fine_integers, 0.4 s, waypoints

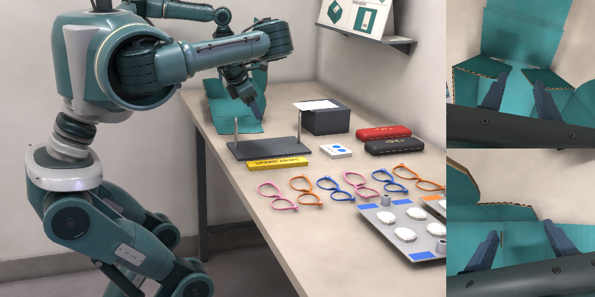R 476 94 42, 50 17 -85, -9 -96 -25, 70. L 512 367 89, 7 -2 -100, 95 -30 8, 41. Base. Camera -206 -1229 484, 37 85 -36, 91 -40 -1
47630,9376,4240,-28146,2215,-7457,6961,51168,36681,8884,24792,18245,680,4140,0,0,0

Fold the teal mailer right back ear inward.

49672,10085,3842,-28155,2225,-7458,6961,50794,36932,6342,25011,18381,304,4518,-4,-7,2
